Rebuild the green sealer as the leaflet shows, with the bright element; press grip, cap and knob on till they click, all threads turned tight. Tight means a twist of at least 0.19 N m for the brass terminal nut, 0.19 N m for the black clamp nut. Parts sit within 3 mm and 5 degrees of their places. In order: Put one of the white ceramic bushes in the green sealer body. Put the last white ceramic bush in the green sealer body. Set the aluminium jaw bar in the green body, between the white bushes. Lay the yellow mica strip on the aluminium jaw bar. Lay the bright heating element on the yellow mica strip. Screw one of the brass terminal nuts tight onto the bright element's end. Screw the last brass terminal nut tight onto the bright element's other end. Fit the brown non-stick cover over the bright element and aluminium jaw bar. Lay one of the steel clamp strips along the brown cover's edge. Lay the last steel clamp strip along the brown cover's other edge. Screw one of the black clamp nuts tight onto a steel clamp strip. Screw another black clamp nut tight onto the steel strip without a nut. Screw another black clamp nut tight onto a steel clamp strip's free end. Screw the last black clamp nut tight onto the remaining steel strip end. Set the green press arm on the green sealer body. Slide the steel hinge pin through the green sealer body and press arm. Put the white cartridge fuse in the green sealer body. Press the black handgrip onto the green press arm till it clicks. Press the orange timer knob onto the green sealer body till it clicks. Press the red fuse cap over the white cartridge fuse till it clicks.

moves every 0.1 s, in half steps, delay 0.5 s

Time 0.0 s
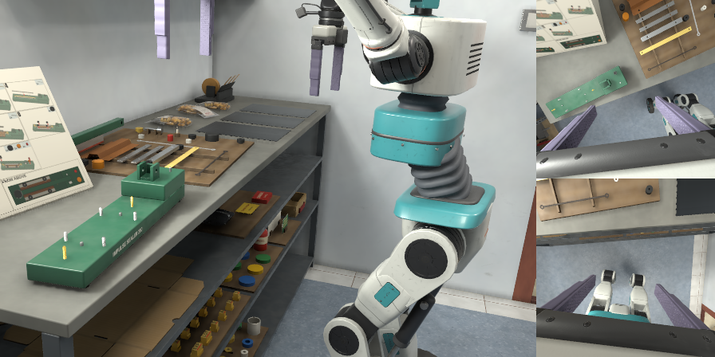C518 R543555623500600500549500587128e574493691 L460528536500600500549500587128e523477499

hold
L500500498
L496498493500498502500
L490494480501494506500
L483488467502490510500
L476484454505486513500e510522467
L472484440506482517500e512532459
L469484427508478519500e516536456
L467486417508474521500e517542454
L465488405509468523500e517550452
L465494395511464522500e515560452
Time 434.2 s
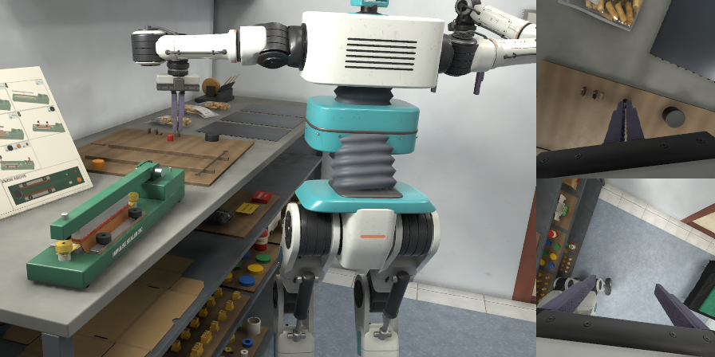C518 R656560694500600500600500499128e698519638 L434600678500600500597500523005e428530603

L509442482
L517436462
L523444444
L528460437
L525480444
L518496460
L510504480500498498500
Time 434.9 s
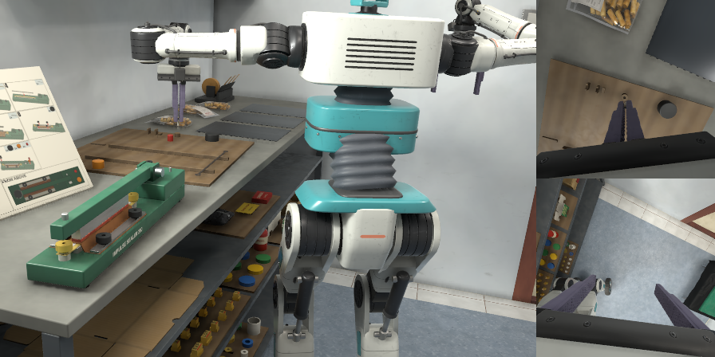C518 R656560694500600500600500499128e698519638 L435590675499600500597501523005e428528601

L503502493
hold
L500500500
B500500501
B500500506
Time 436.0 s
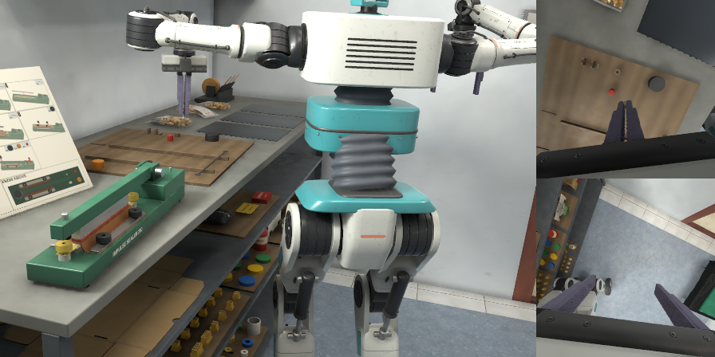C518 R655560695500600500600500499128e698519639 L441583661500600500597500524005e429519586

R498500500 L500500498 B500500571
B500500575
B500500577
B500500577
L500500500498500500500 B500500576
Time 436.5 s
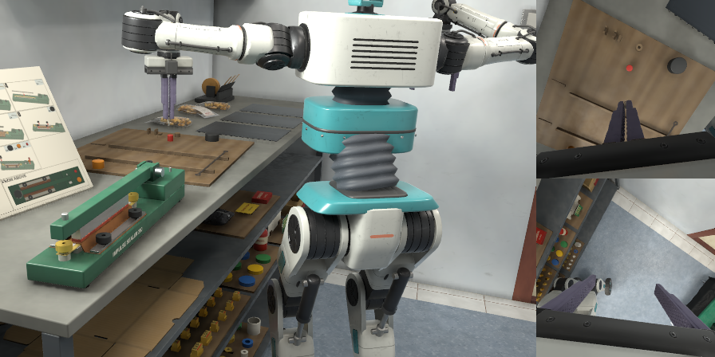C518 R637560708500600500599500515128e689519659 L432583640499600500592500539005e432518564

B500500573
B500500567
B500500560
B500500552
B500500543
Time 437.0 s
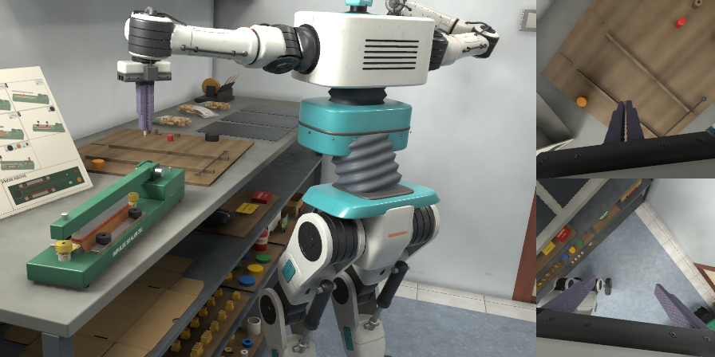C518 R602560723500600500591500542128e665519691 L424583600499600500577500564005e445518527

L500500502 B500500533
R502500502 B500500522
L500500502 B500500510
R502500502 L500500502
hold
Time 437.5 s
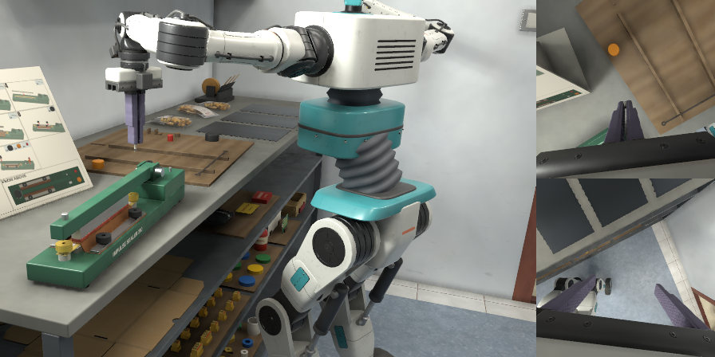C518 R569560728500600500578500563128e638519712 L427583565499600500559501581005e465518500

hold
hold
L505486493
L511470484
L520464467
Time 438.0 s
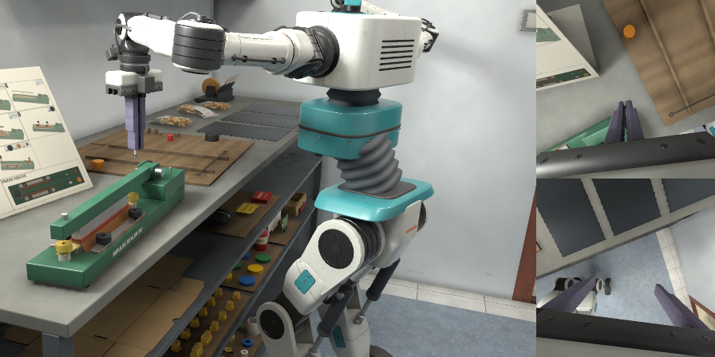C518 R560560728500600500573500569128e630519717 L429583555499600499553501585005e472519493

L529468451
L537476441500498498500
L537486440
L531496451
L522506465
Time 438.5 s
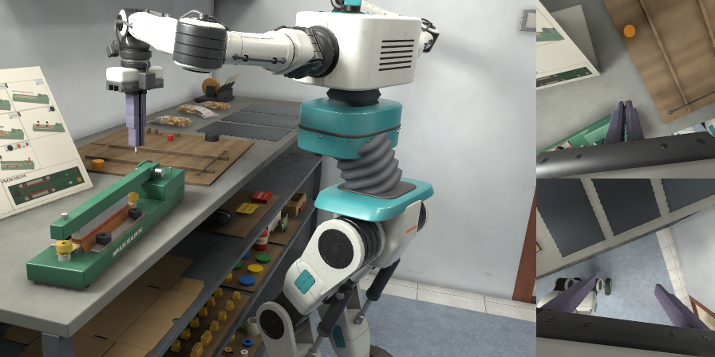C518 R560560728500600500573500569128e630519717 L430580554499600499554501584005e473518492

L511510482
L505510493
hold
L500502500
hold
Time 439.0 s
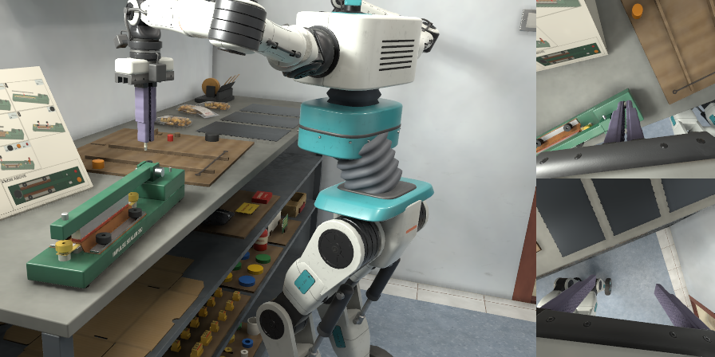C518 R560560728500600500573500569128e630519717 L439574539500600499553501585005e490508484

hold
L500502500
L500508500
L500510498
L500510498
L500510500
L500510500
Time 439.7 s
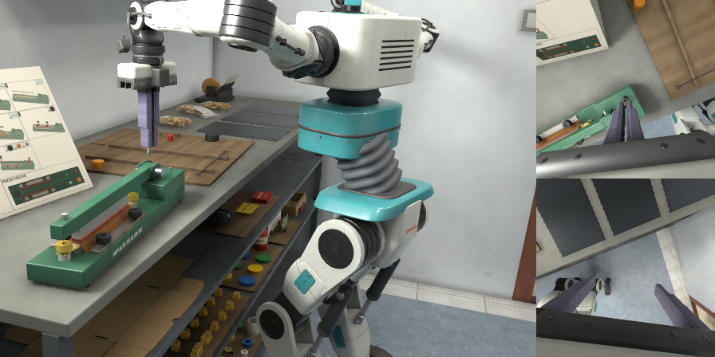C518 R560560728500600500573500569128e630519717 L441576537500600499553501585005e493507484

L500510500
L500510500
L500512500
L500512500502500500500
L500512500
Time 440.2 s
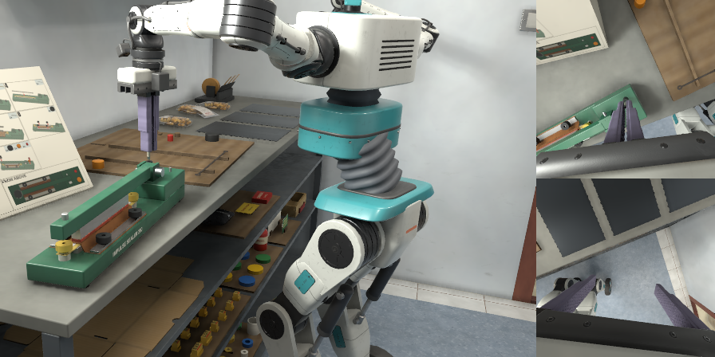C518 R560560728500600500573500569128e630519717 L441579537500600499553501585005e493507484

L500510500
L500510500
L500510500
L500506500
hold
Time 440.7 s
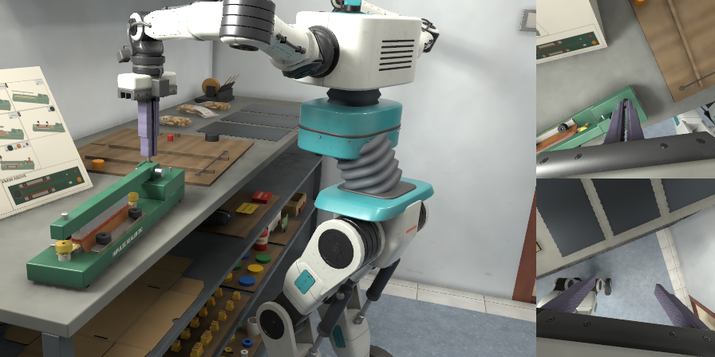C518 R560560728500600500573500569128e630519717 L441582537500600500553500585005e493507484

hold
L500502500500500500510
L500502500500500500509
hold
hold
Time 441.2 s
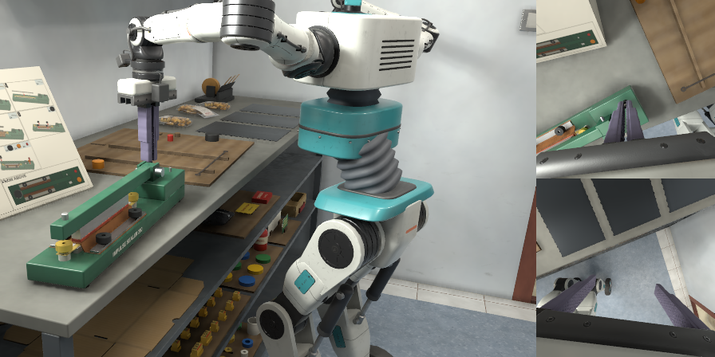C518 R560560728500600500573500569128e630519717 L441584537500600500553500585005e493507484

L500502500
hold
L500496500
L500478502e502508498
L500462512
L506470542
L513486573500500500540
L515496593500500500540
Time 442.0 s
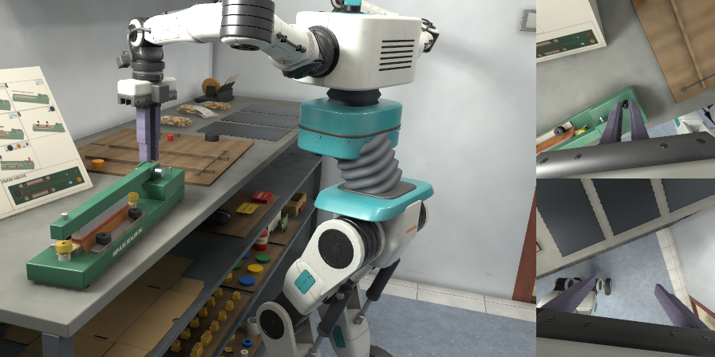C518 R560560728500600500573500569128e630519717 L441584537500600500553500585014e493507484

L516498601500500500540
L517500605500500500540
L517502605500500500540
L517504605
L517504605
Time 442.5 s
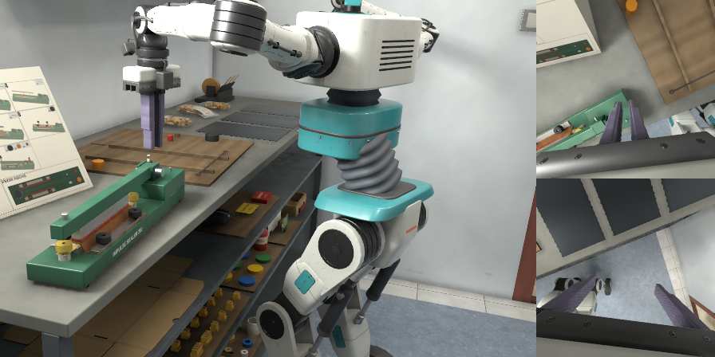C518 R560560728500600500573500569128e630519717 L442578545500600500553500585014e487510485

L517504605e427554604
L517506605e440532606
L517506605e450512598
L517508605e459490598
L517508603502500500500e468486594
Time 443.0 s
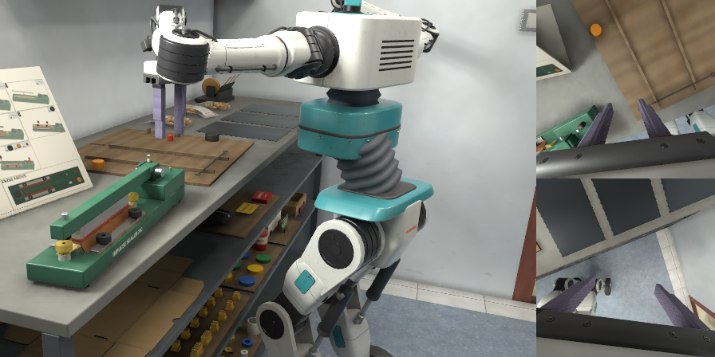C518 R560560728500600500573500569128e630519717 L446578574500600499553501585056e462526502

L517508603e476484593
L517510603e483486599
L517510603
L517510605
L517512603
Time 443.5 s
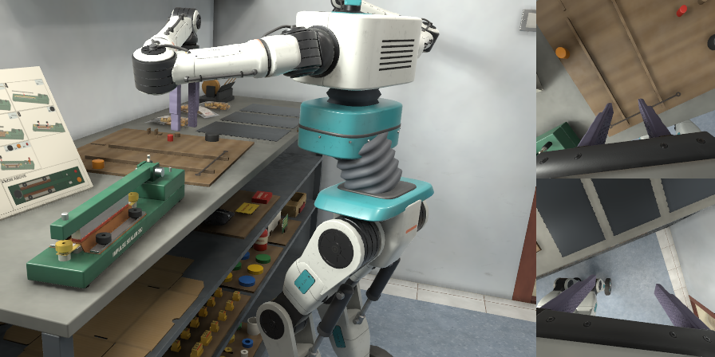C518 R560560728500600500573500569128e630519717 L451580602500600499553501585056e445534531

L517516603
L517518603
L517518603
L516520601
L512526591
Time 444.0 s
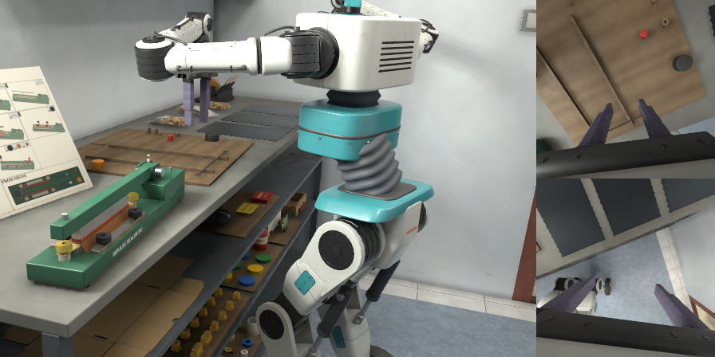C518 R560560728500600500573500569128e630519717 L455583631500600499552501585056e441532559

L512528579
L508530558e528502545
L506530538
L502524518
L499516506
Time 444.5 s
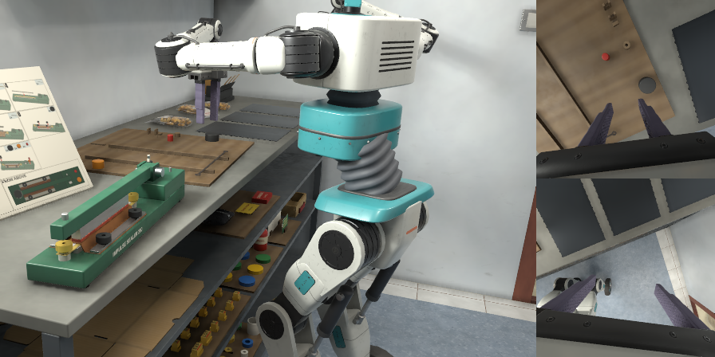C518 R560560728500600500573500569128e630519717 L460587656500600499552501585056e448533586

L498508500
hold
hold
hold
L500508500
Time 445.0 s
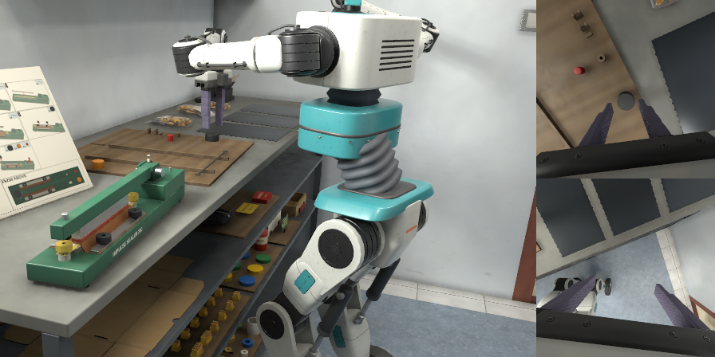C518 R560560728500600500573500569128e630519717 L462594672500600499553501585056e455534598

L502520500
L500532500
L500538500
L500528500
L500512500
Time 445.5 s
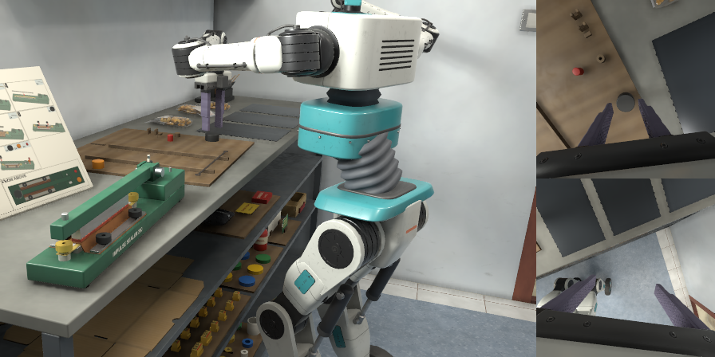C518 R560560728500600500573500569128e630519717 L462595672500600500553500585056e455535598

L500502500
L500500500500500500460
L500500500500500500460
L500500500500500500460
hold
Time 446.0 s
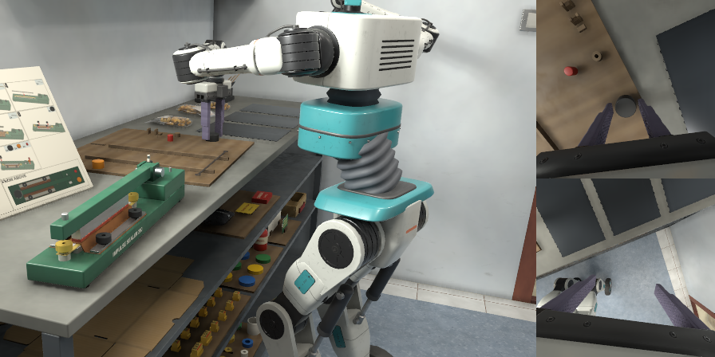C518 R560560728500600500573500569128e630519717 L462603672500600500552500585056e455539598

L500500500500500500460
L500500500500500500490
L500500500500500500490
L500500500500500500490
hold
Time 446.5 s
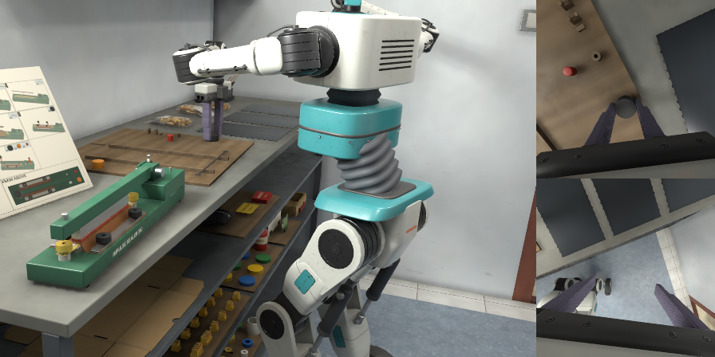C518 R560560728500600500573500569128e630519717 L462603672500600500553500585043e455539598

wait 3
L499480494
L497460484
L494452458
L490456431
L486462411e458484421
L484466399
L485470393
L484472391
L484476389
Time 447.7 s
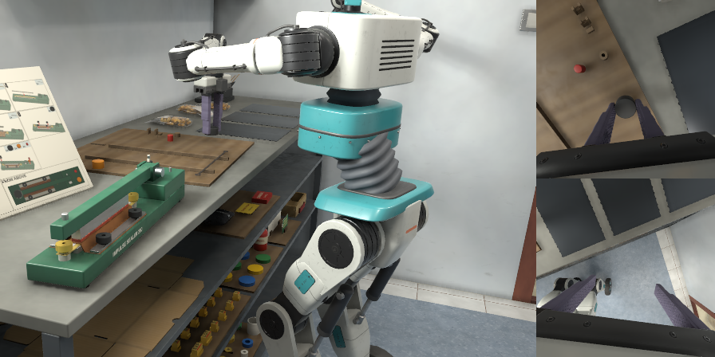C518 R560560728500600500573500569128e630519717 L462597668499600500553500585043e452536594

L484480389
L484480389
L484480389
L484482389
L484484389e524480385
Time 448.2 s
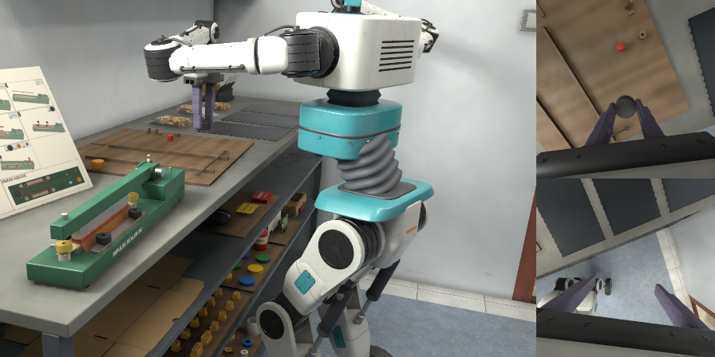C518 R560560728500600500573500569128e630519717 L457587641499600501553500585043e443534568

L484486389
L484486389
L484486389
L484486389
L484488389
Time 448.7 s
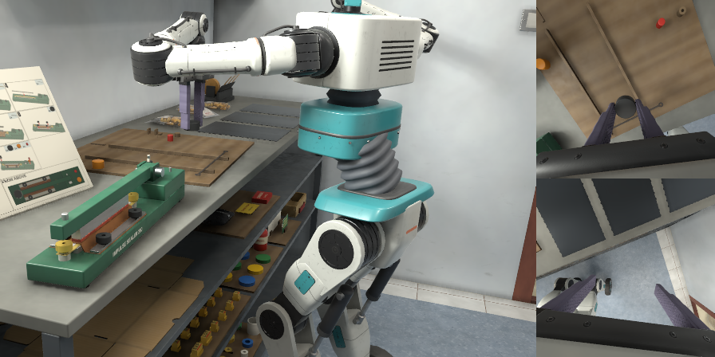C518 R560560728500600500573500569128e630519717 L453582611499600501552500585043e443532538

L482488391
L482488391
L482488389
L484488391e589484443
L484490391
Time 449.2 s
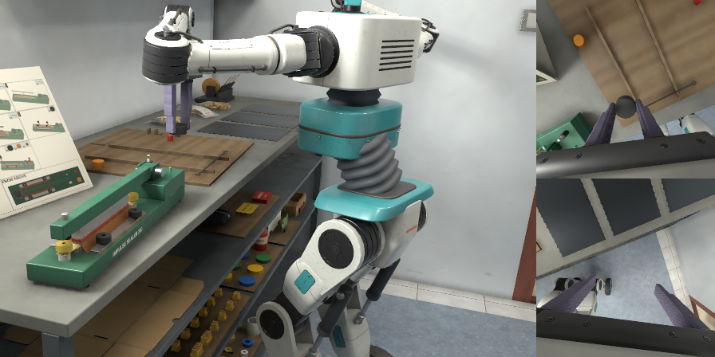C518 R560560728500600500573500569128e630519717 L449578581500600501553500585043e457526508

L484490389
L484492389
L482492389
L482492389e554500485
L484492389
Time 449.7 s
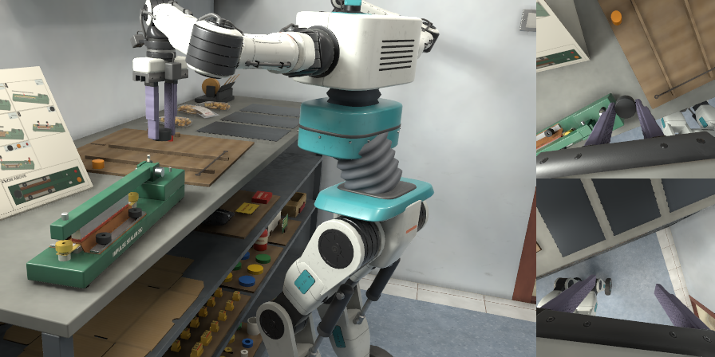C518 R560560728500600500573500569128e630519717 L444574551500600501553500585043e482519487

L484492391
L482494391
L482494389
L482496389e508504498
L482496389
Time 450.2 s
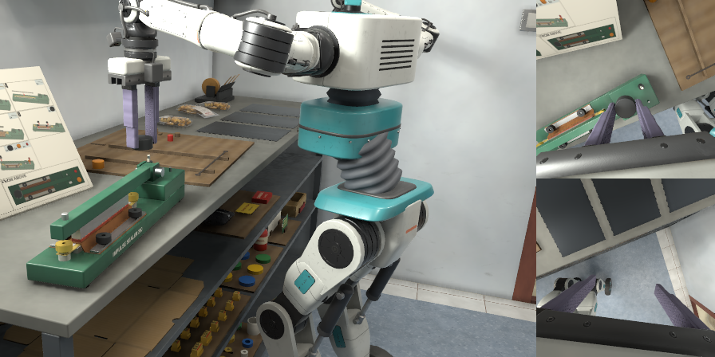C518 R560560728500600500573500569128e630519717 L440572521500600501553499585043e501517479

L482498391
L482498389
L480500390
L480502392
L482504400
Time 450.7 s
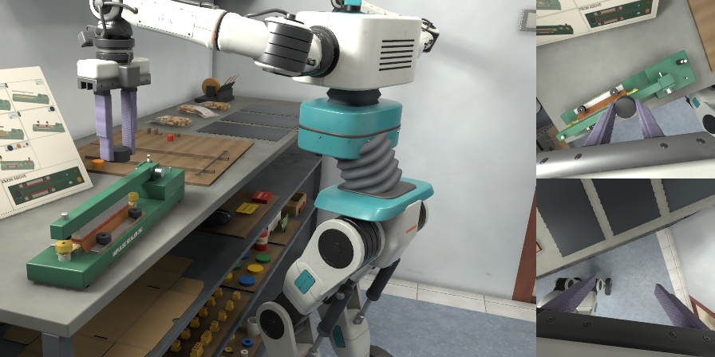C518 R560560728500600500573500569128e630519717 L435570490500600501553499585043e508516478

L484508411
L486512429
L488516449
L491514473
L494512493
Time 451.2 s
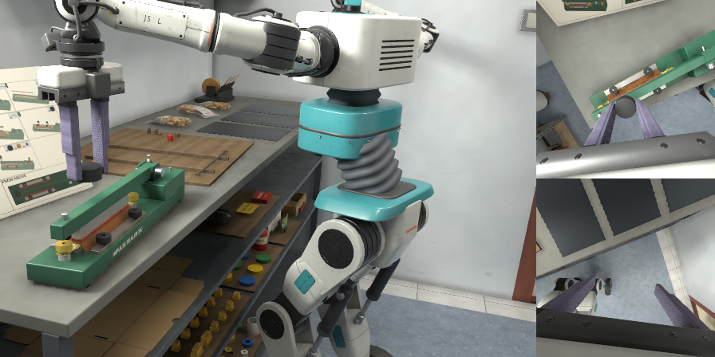C518 R560560728500600500573500569128e630519717 L431570460500600501553499585043e502516479

L496508501
hold
hold
hold
hold
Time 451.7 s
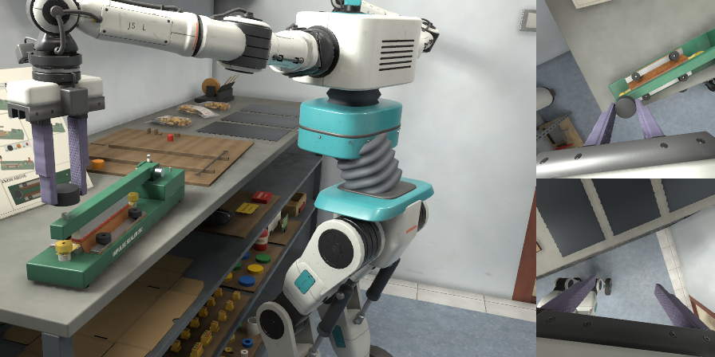C518 R560560728500600500573500569128e630519717 L428574443500600500552500585043e492516482

hold
L500502500
L502506500
L502510500
L502510500
L502510502
L500510500
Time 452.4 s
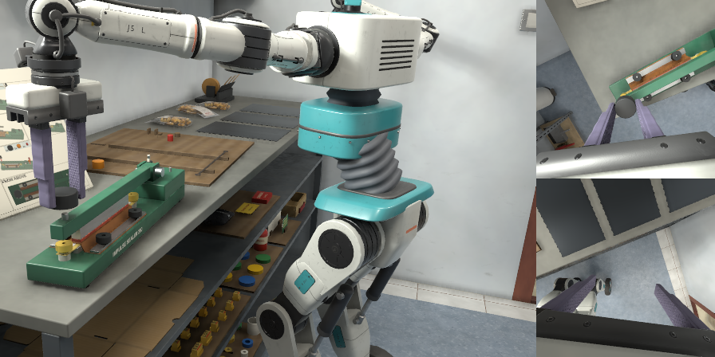C518 R560560728500600500573500569128e630519717 L428575443500600500553500585043e491517482

L500510500
L500510500
L500510500
L500510500
L500508500
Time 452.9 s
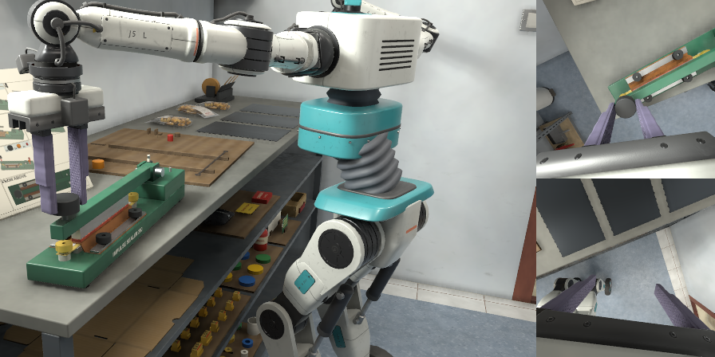C518 R560560728500600500573500569128e630519717 L428577443500600500553500585043e492517482

hold
hold
hold
L500504500
L500506500
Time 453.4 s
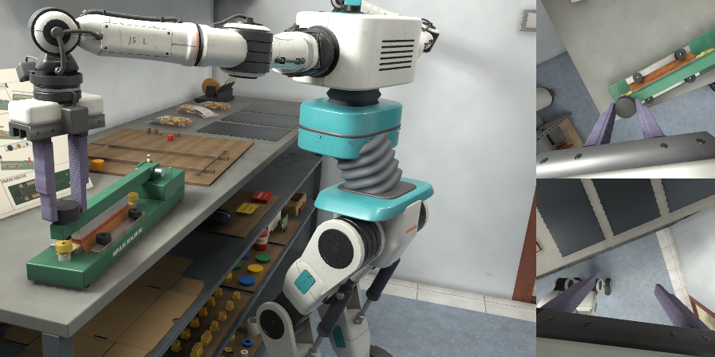C518 R560560728500600500573500569128e630519717 L428580443500600500553500585043e493518482

L500508500
L500510500
L500512500
L500514500
hold
L500516498
L500518498
hold
L500518500
L500520500
L500522500
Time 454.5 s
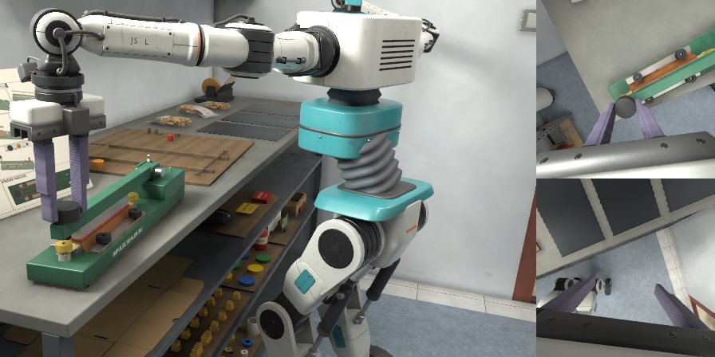C518 R561561728500600500573500569128e630519717 L428580443499600499552501585043e493519482

hold
hold
hold
hold
L500510500
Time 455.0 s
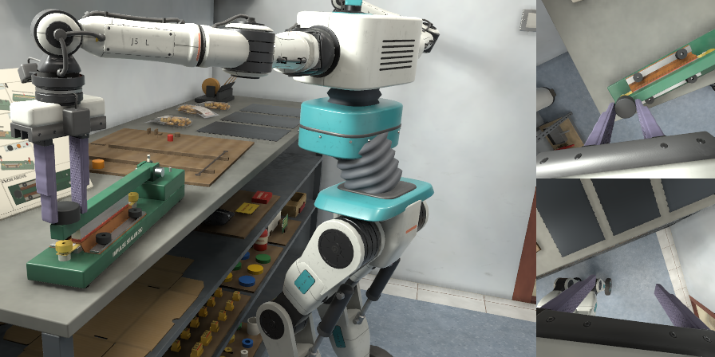C518 R561561728500600500573500569128e630519717 L428581443499600499552501585043e493519482

L500502500
L498500500
hold
hold
hold
hold
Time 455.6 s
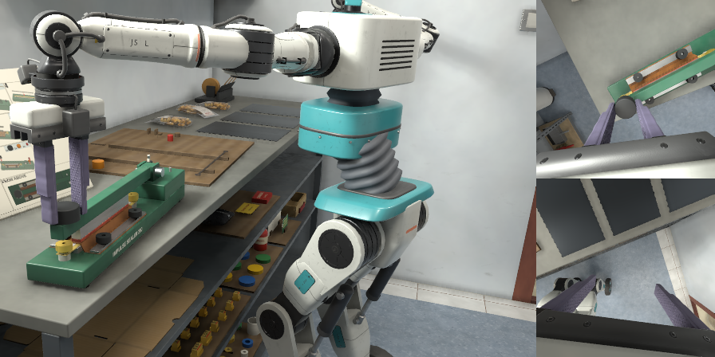C518 R560561728500600500573500569128e630519717 L428581443499600499552501585043e493519482

L498500500502500500500
L498500500502500500517
hold
L500500500500500500500
hold
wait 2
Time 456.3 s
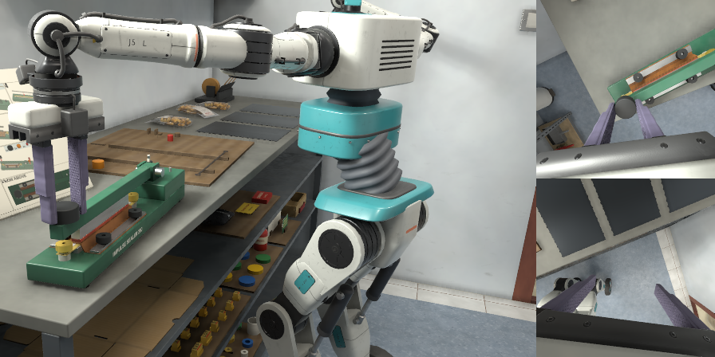C518 R560560728500600500573500569128e630519717 L428581443500600500553500585043e492519482

L500498502
L500480500
L500462502
L495450515
L488450531
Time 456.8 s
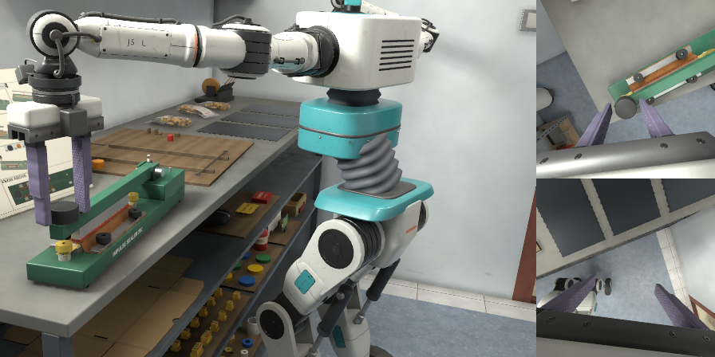C518 R560560728500600500573500569128e630519717 L428581443500600500553500585060e492519482

L480468561
L475488589500500500482
L480500602
L488504604
L497506607
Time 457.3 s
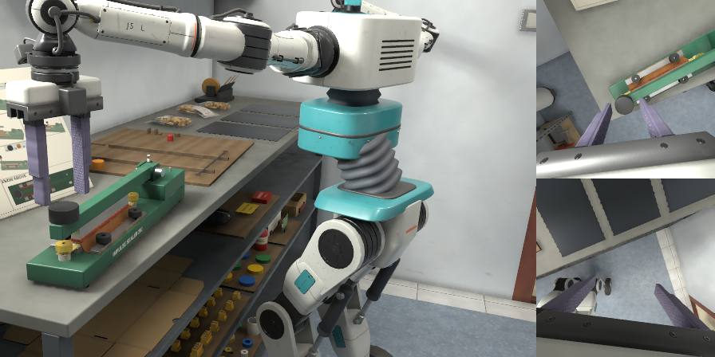C518 R560560728500600500573500569128e630519717 L427572445500600500553500585060e492516482

L503506607
L507508607
L511508606
L513510605
L513510605e490510502
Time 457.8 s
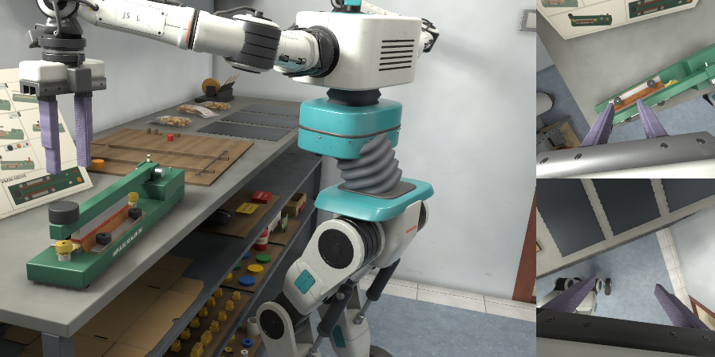C518 R560560728500600500573500569128e630519717 L422570470500600499553501585042e495516481

L514510607
L514512607
L513512605
L511512604
L505514605
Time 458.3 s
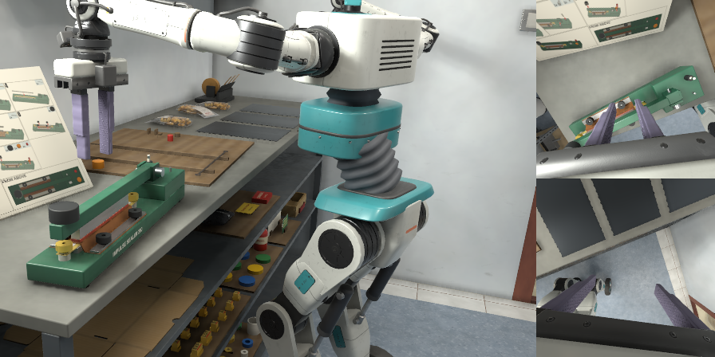C518 R560560728500600500573500569128e630519717 L425572499500600499553501585042e497516481

L499516606
L492516604
L484518603
L475520601
L466522597
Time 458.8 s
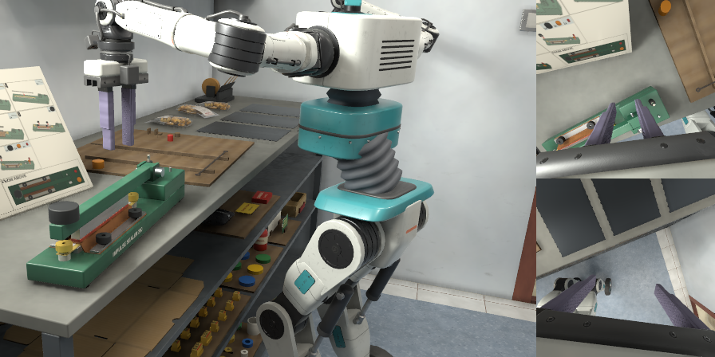C518 R560560728500600500573500569128e630519717 L428575528500600499553501585042e489517483

L457522590
L448524586
L439528582e440520577
L431530575e450512575
L431532561e459514571
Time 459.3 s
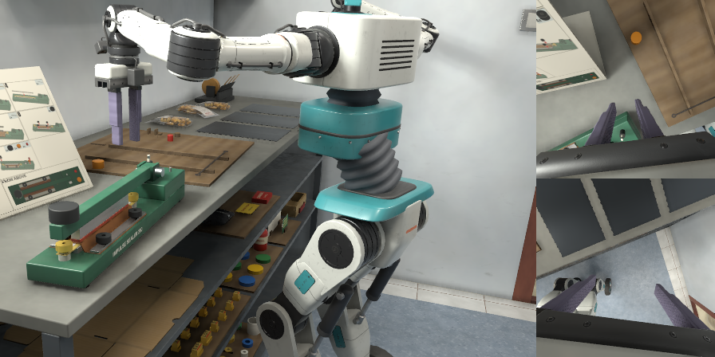C518 R560560728500600500573500569128e630519717 L423580556500600499553501585042e469522495

L438534547
L453536532
L469534518
L483526507
L492516502
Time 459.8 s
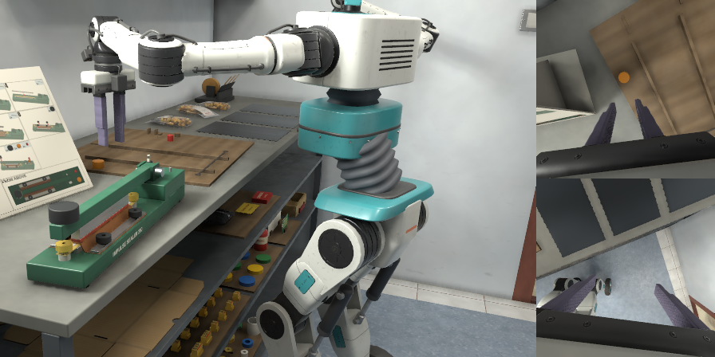C518 R560560728500600500573500569128e630519717 L408587578501600499553500585042e452528516

hold
hold
hold
L500512500
L500524500
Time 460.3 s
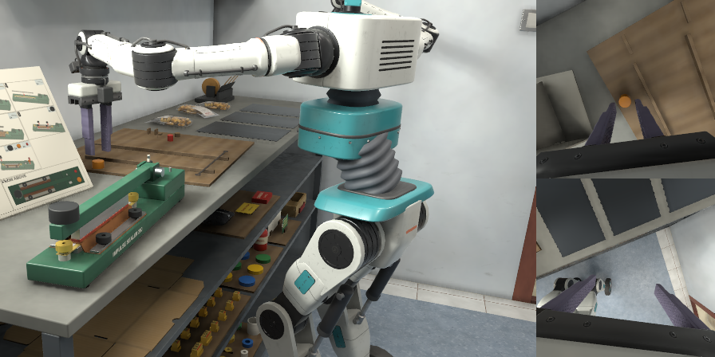C518 R560560728500600500573500569128e630519717 L398595585501600500553500585042e446532527

L500532500
L500534500
L500524500
L500510500
hold
